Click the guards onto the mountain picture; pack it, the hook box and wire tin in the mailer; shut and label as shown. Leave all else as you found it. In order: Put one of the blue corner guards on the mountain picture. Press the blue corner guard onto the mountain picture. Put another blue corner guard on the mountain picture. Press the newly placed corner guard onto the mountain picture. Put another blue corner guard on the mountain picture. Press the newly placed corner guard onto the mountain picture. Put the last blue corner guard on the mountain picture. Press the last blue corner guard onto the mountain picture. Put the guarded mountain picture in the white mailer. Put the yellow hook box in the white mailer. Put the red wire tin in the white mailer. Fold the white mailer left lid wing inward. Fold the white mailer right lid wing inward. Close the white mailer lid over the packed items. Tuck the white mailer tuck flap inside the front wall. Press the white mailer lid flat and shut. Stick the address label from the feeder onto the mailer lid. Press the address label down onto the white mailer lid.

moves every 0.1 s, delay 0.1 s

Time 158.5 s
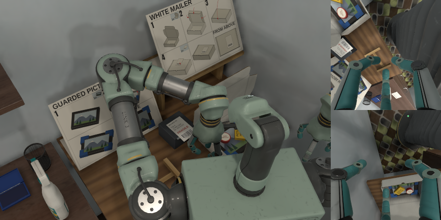C549 R632751430499600501400499508099t500442647i549528647m450529647e688694385 L534729413500600500567500426030t500523646i520489646m480489646e467663426

R496416504501488502500 L496491571500433500500
R489422516500487502500 L495496572501432500500
R480432530500487501500 L496499572501433500500
R470450547501487501500 L495500572501433501500
R463468559501488501500 L495501572501433501500
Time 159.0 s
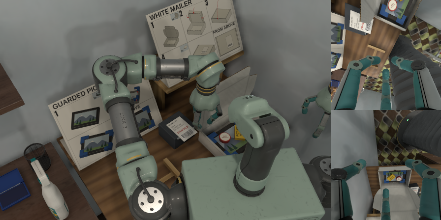C549 R629721436496600502401496491099t500442647i550528647m450529647e685689394 L533726441500600499600500508030t500523646i520489646m480489646e464664425

R459484568501488501500 L495503572501432501500
R458492571502488501500 L496507569501434500500
R458497571502488501500 L497516557501441500500
R458498571503488501500 L498524541501451500500e520528511
R457499572503488501500 L498524523501468501500
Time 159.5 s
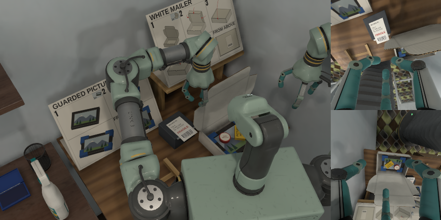C549 R614715463494600502404494474099t500442647i550528647m450529647e669685418 L532729468500600499557501582030t500523646i520489646m480489646e471668429

R457500572503488501500 L498520510
R457503572503488501500 L499513503501493500500
R457509571503488501500 L499508500
R458520568503488501500 L500505499
R460531563503488501500 L500503498
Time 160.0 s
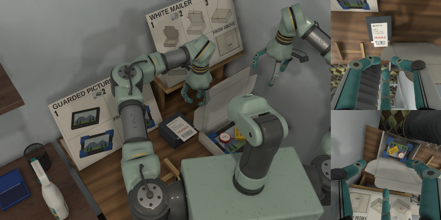C549 R597717491491600503409493458099t500442647i550528647m450529647e647681436 L531736472500600499538501592030t500523646i520489646m480489646e474675431

R463543556504488501500
R466550549504489500500
R472547538503491500500 L499500498
R479539528503494500500 L499499498
R487528516
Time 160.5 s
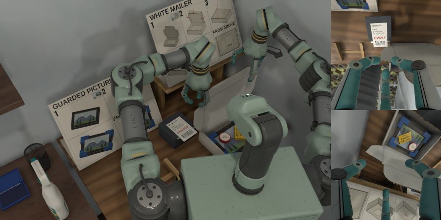C549 R583733512490599504417494445099t500442647i550529647m450529647e622686447 L532737472500600500538500592030t500523646i520489646m480489646e474676431

R493521507
R497513501
R500509499
R500506498
R500503498500500500500
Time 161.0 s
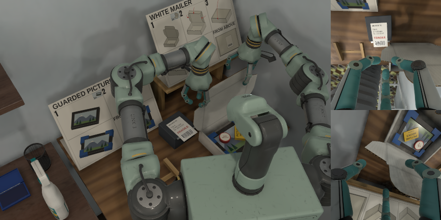C549 R581740516490599505418494443099t500442647i550529647m450529647e616691448 L531737472500600500538500592030t500523646i520489646m480489646e474676431

hold
R499500498
hold
hold
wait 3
R499499496
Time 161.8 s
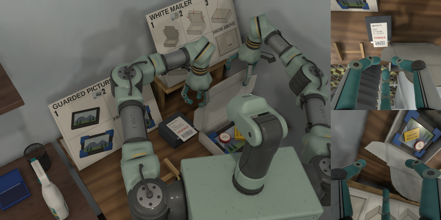C549 R581741516490599505418494443099t500442647i550529647m450529647e616691448 L531737472500600500538500592030t500523646i520489646m480489646e474676431

hold
R500499496
hold
hold
hold
R501500496 L501504498
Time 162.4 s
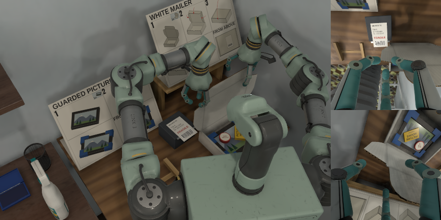C549 R581742515490599505418494443099t500442647i550529647m450529647e617692448 L531737472500600500538500592030t500523646i520489646m480489646e474676431

R502502494 L502509498501501500500
R502505494500501500500 L502518498
R501508494 L501523498
R499508495 L500524498
R498507495 L499520498
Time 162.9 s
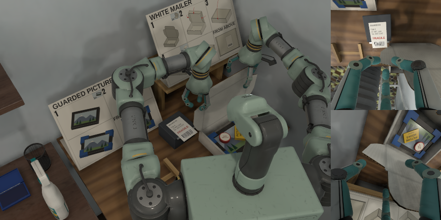C549 R582744514490599505417494444099t500442647i550529647m450529647e618693447 L532743472500600500539500592030t500523646i520489646m480489646e474679431

L499512498
hold
L499501498500500500500
hold
hold
Lt500496500i496502500m504502500
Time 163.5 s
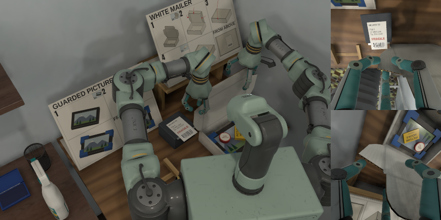C549 R582745514490599505417494444099t500442647i550529647m450529647e619695447 L532747472500600500539500592030t500523646i520489646m480489646e474682432

hold
Li496502500m504502500
Lt500496500i496502500m504503500
Li496502500m504502500
Lt500496500i496502500m504503500
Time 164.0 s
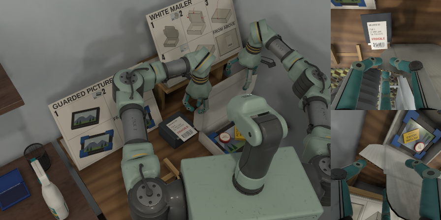C549 R582745514490599505417494444099t500442647i550529647m450529647e619695447 L532747472500600500539500592019t500518646i515491647m485492647e474682432

Lt500496501i496503500m504503500
Lt500496501i496503500m505503500
Lt500496500i496503500m505503500
Lt500494500i496503500m505503500
Lt500494500i495502500m501500500
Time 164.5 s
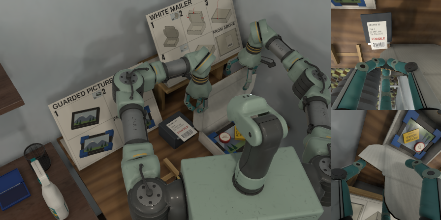C549 R582745514490599505417494444099t500442647i550529647m450529647e619695447 L532747472500600500539500592007t500512647i510495647m490495647e474682432

Lt500494500i499500500m500500499
Lt500498499i497501499m504502498
Lt500488492i484509489m519511488
Lt500478485i472516477m531518476
Lt500471479i466519467m537522465
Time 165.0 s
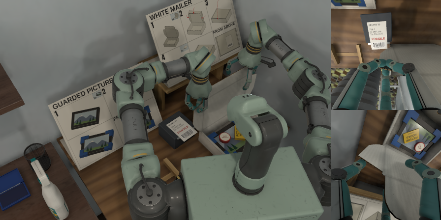C549 R582745514490599505417494444099t500442647i550529647m450529647e619695447 L532747472500600500539500592000t500508646i506497646m491495647e474682432

R500498499501509502500 L500498497500498500500t500473479
R501496501502526505500 L502498495500493500500t500473480m536521466
R503496502502535507500 L504497493500485500500
R504495500501533506500 L505497492500477500500
R505496497499526505500 L507497491500468500500
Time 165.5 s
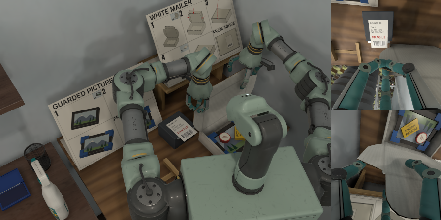C549 R582745515487599509406491466100t500442647i550529647m450529647e622696446 L533747471500600500531500595000t500506646i506498645m492495647e474683432

R506497494498521503500 L508498490500461500500
R504497492497520503500 L510498490500455500500
R503496491496520503500i498502500 L512498492501452500500
R502496489494520504500t500501500 L514498493501450500500e512515503
R499496488493519505500i496504499 L516498495501449499500m533523467
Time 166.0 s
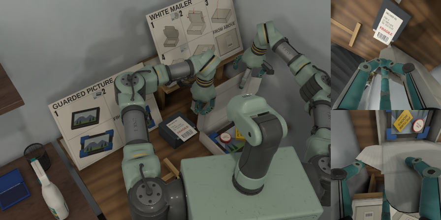C549 R585744514485598511401486494101t500441646i554525647m450529647e626698445 L536747468499600500476500597000t500506646i507500646m495494646e476685432

R496496487492516505500 L516498497500449499500m532523467
R493496486492511505500t500503500i496505499 L516498500500450499500
R490497481492499504500t500504500i497507500 L514499502500452500500
R489497475493481503500i497507500 L513498503500454500500
R489497469495465503500t500505500i499505500 L512498502501460500500
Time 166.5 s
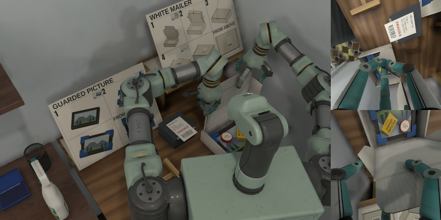C549 R584744509481598503402481509101t500439646i549530646m450529647e627699445 L542747468500600500421500561000t500506646i507500645m495494646e480690433

R493497466497455503500t500506501i501499501e503495500 L510498501502467501500
R495497469498458503500i502497501e503497499 L508498500502477501500
R497497478499471502500
R497497487t500506500i501498500
Rt500507500
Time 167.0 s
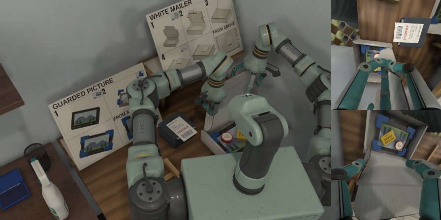C549 R582743499480598491410478463101t500440647i550530647m450529647e630697444 L546747469499600501404499528000t500507646i507500645m495494646e485693434

hold
Rt500507500
hold
Rt500507500
R499498496500498501500 L501498498501501500500
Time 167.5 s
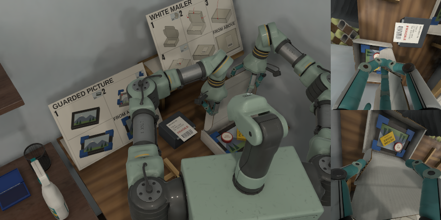C549 R582743498480597490411478461100t500441647i550529647m450529647e630697444 L546747469499600501404499527000t500507646i507500645m495494646e485693434

R509500487500488502500t500507500 L507500495505502503500
R522502477501476505500 L515503490510504506500
R529506468504473506500 L522507482516504511500
R531510464507477507500 L526511474520503514500
R529517462509483507500t500504500 L527517469521502515500e537488501
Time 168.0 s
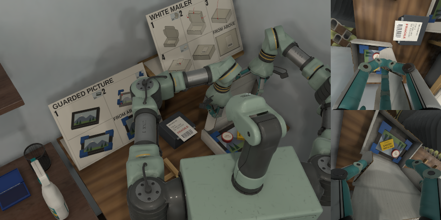C549 R588745492478597488422475442098t500444647i550529647m450529647e637698441 L549749466492599511405489529000t500507646i507500645m495495646e488692434

R527522463509487507500 L526522466520501514500e543487499
R525527464510489506500t500503500 L524527466518501512500e545492498
R523530467510491506500t500502500 L521531468515501510500e546502496
R521530471509492505500 L518532472512501508500
R517529477507493504500t500501500 L515531477510501507500
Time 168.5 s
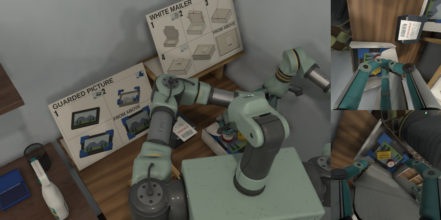C549 R599754479471596497435478427099t500445646i550529647m448529646e657708427 L559758454475590535409466523000t500507646i507500645m494495646e503688434

R511520484505494502500m502500500 L510523484507501505500
Rt500500501
R501504496501498500500m503499501
Rt500501500m504499501
Rt500501500m505499501
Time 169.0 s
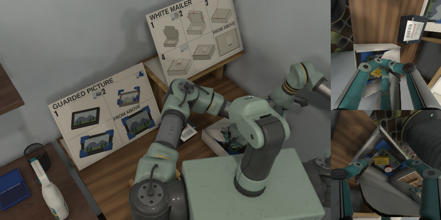C549 R603761474469595500440480423101t500443647i550529647m448530646e665713419 L562764450470585543411459520000t500507646i507500645m494495646e513692432

hold
Rt500501500m505498501 Lt500478485i472513476m528518475
R501500501 L498501501498504501500t500491495i488506493m512508493
R502501504 L497500503497508503500t500501500i501500500m499500500
R502501504m506498500 L496499502496511504500t500502500i502499500m499499500
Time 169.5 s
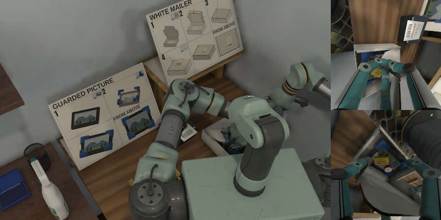C549 R603761474468595500440480423102t500441647i550529647m448530647e665713419 L562765450470585543412458522000t500508646i507500646m493495647e514692432

R501501503 L496498499495511505500t500502499i502498499m498499499
Rt500503500i497498500m504497500 L499495494496509504500t500503499i503498499m497499499
Rt500507500i492496500m507495501 L502493489497507503500t500511500i509493500m490495499
Rt500509500i489494500m510493501 L505490484t500519501i516488501m481491499
Rt500506500i494497500m507494501 L507489482t500525501i521485502m477488500
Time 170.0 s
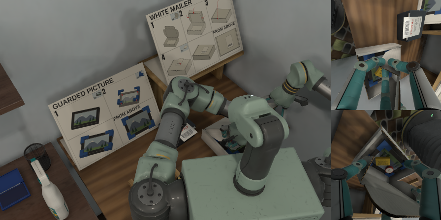C549 R604761476469595500440480422096t500443647i546526647m449530647e664713419 L562764449471586542418455534016t500517646i513495645m486491646e513690432

Rm506495500 L508489481t500526500i524484501m476487500
Rt500502500i502501500m504497500 L507489482t500527500i525485500m477487500
Ri503502500m504498500 L500491482t500521500i520488500m481490500
R500499498501499500500t500501500i504502500m503499500 L491493480
R502503496502497500500m502500500 L480495478i506496500m494497500
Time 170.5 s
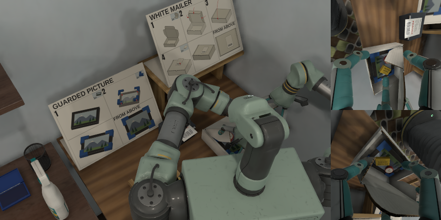C549 R604761476469595500440480422093t500444647i543525647m449529647e664713419 L564760442471586542418455536092t500555647i546474647m453473647e517687431

R504509493503496500500t500501500i503502500 L473495477
R505514491504495500500t500501500 L476484482499502500500
R505516490504496499500i502501500 L484472489498503499500
R503513492t500501500 L493472495
Rm503499501 L496481498499502500500
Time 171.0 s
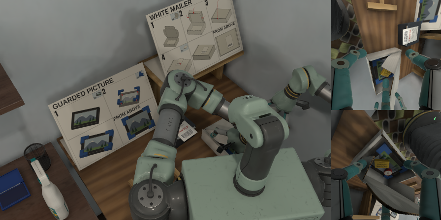C549 R606765474468595502444483419099t500443647i546527647m446530646e667714416 L557755435472587542419456538099t500558647i550471647m451470647e511683432

R500506496
R499504497500499499500t500501500 Lm497503500
Rm507499501
Lm496504500
R499503497500500498500m506499501 L500495501m495504500
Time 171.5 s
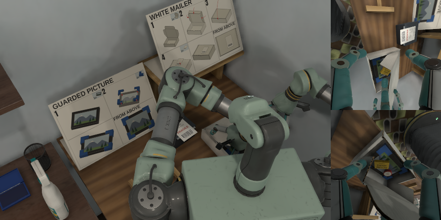C549 R606766473467594504445484418101t500443647i547527647m443530646e668715415 L556752435472587542420455540099t500558647i550471647m453469647e510680432

R499501496503501494500m502500501 L500478509499503498500m494504500
R499498495507503489500t500499500m500500501 L502459520497506497500m494504500
R500496495506503484500t500498500i502501500m499501500 L503452539495509496500m493504499
R500494496503502481500t500496500i503502500m502502501 L505458557495511495500
R500494497499499480500t500495500i505503500m504501502 L506472571495512495500m492505499
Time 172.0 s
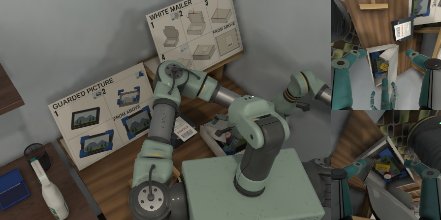C549 R607765473476597510441494419109t500442647i548527647m433531644e668714415 L557742442477589540422459547099t500558647i550471647m451471647e505674432

R500492498497496479500t500489500i513508500m498505502 L506486577495512495500m499500500
R500493497494494479500t500481500i519511500m490511501 L506495579496513496500m503498501
R500495495492492480500t500485501i518510500m488513498 L505502579496513496500
R499499494489491482500t500491500i511506499m491512496 L501514576497513495500m503498500
R499504493487490483500t500495499m497509497 L496527571497513495500
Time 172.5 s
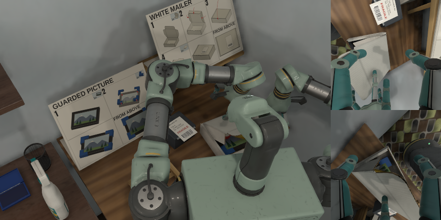C549 R608764472502600503446504416142t500422647i569540647m422541644e662708424 L560738472488593536429467562100t500558647i550471647m449472647e499674433

R500512493486491486500m500507499 L489542561497513495500
R502519493486492488500m503505500 L483555550498514495500
R504526493488493491500m505502501 L479564540498514495500
R504529494490495494500m506501502 L477569533498513495500
R499518495493496496500m507500502 L478566528499512496500
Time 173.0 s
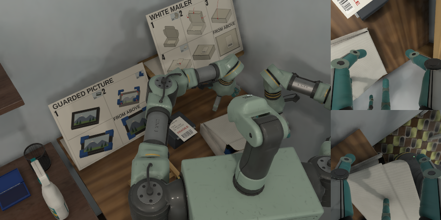C549 R609770470519597487455497411142t500418646i571541647m420548641e653705432 L556756495501595532439475575099t500558647i550471647m450471647e499690434

R491502496496498497500m508498503 L481560523499510496500
R473492492497499498500m508497503 L486542515500507497500
R455490487498500500500m506497503 L492524507
R439496483500500503500m501497501 L496509501
R432503483502501507500m498497500
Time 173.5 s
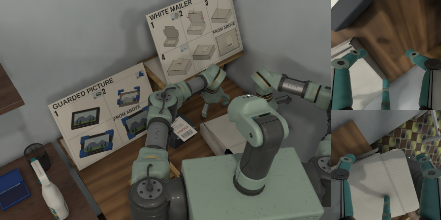C549 R601772467521596482457492410142t500418646i571541647m428545645e646706435 L551775503508595530447479582099t500558647i550471647m450471647e499705433

R439510485505501509500m498498500
R453513489508501511500
R471510494
R486506496505501505500m499500500
R494502498
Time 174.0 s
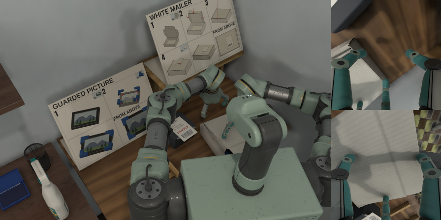C549 R582775463511599488457494410142t500418646i572541646m426543645e638714438 L550775503509595530447478582099t500558647i550471647m450471647e499706432

Ri499501501
Ri498501501m501499500
Rm502499501
Ri497501501m503498502
Ri496500501
Rm502499501
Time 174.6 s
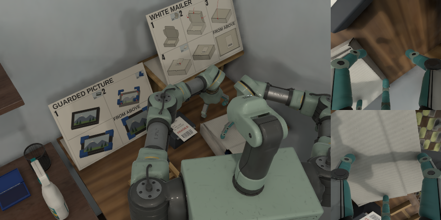C549 R581776463510599489457495410142t500418646i573541646m427542646e638715437 L550775503508595530447478582099t500558647i550471647m450471647e499706432

Ri496500501 L499497497
Rm502499501
hold
Ri497500501 L499498498
Rm502500501
hold
Ri498499501
R498500499502500502500 L499504498
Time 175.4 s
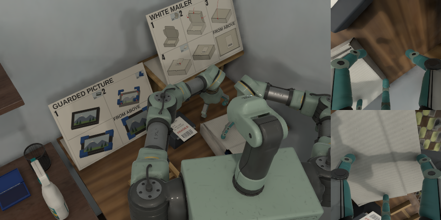C549 R581776463509599489457495410142t500418646i571542646m429541647e638715437 L550775503508595530447478582099t500558647i550471647m450471647e499706432

R497503500505500505500e505511493 L499516498
R496508501508500508500 L499528497
R498515500510500508500 L500536496
R500520498512500509500i497498502m499500500 L501534494
R502521494515500510500 L503526491
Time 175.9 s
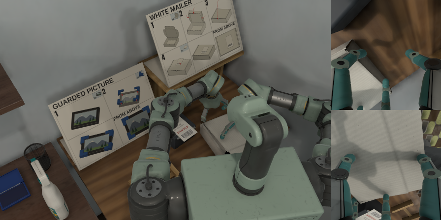C549 R580779463502600497457498410142t500418646i571542646m430541647e641719434 L551784503508595530447479582099t500558647i550472647m450471647e502710431

R503519493517500511500 L505516489
R502515495519500512500 L505508490i501496499
R500511498518500512500
R498510500517500512500i495497502 Li501494499
R499509498514500510500i494498502
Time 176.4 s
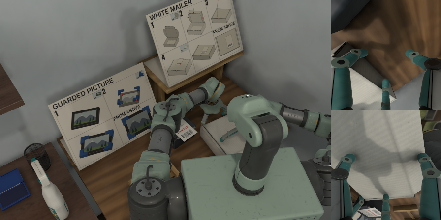C549 R580785463488598518456511411142t500418646i573541646m429541647e650728424 L551789501508595530448478582099t500558647i550475647m450471647e503714430

R504507491511500508500 Li501493500
R509505484i492497503 Li500492500
R512502480504500502500i491496504m501500500
R512499480499500499500 Li499492500
R509496484494500496500i494497503m502500500
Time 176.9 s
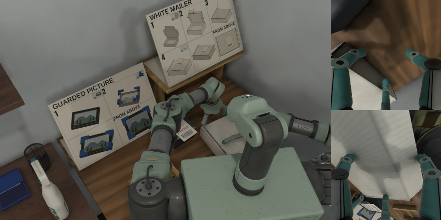C549 R583786459481594527455516412142t500418646i570541647m428541647e658731416 L552789501508595530448479583101t500558647i551471647m450471647e504714430

R505495491
R499496498501500500500m502500500 Li498496499
R495497504507500505500i497498501 Li499498499
R493496508511500507500i498499501 Li499499499
R491492511511500507500m499500500 Li499500500
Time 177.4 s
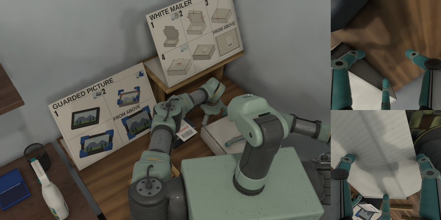C549 R584786457482595526455516412142t500418646i571541647m430541647e659730415 L552790501508595530448479582101t500558647i550468646m450471647e503715430

R489487515i494497502 L500498497
R487481518 Li499499500
R485476519i488495505
R484474520501500500500i484494507
R483475520499500499500i480493508
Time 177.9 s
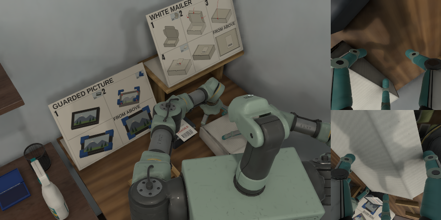C549 R581781462478592533455520413142t500418646i581544641m429541646e659730415 L551789501508595530448478583100t500558647i551473646m450471647e503715430

R483478522498500499500i478492509 Li498494500
R482483523496500498500i477492509
R484486519498500499500i479494507
R490488509502500502500i481496506 Li497493500
R499488497505501504500i485497504
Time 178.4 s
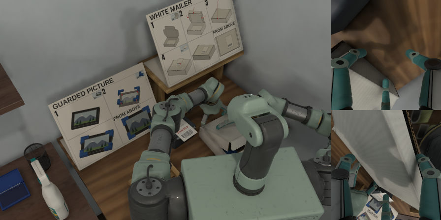C549 R575774470480594529456518412142t500418646i568539648m429541646e651727424 L551789501508595530448478583100t500558647i551472646m450471647e503715430

R508488485i489498503
R515487476i493498502
R519486470i498499501
R519484469501500500500i501500500
R518482471i504501499 Li500498500
